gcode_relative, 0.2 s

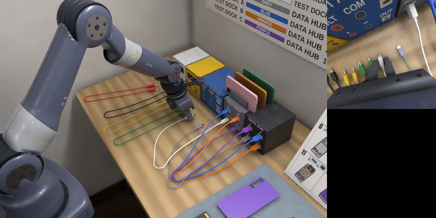R 612 -81 16, 25 -13 -96, -45 -89 1, 22. Camera -18 -600 771, 53 54 -66, 65 -75 -9

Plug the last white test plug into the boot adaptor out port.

G91 G1 X0.5 Y0.3 Z-2.2
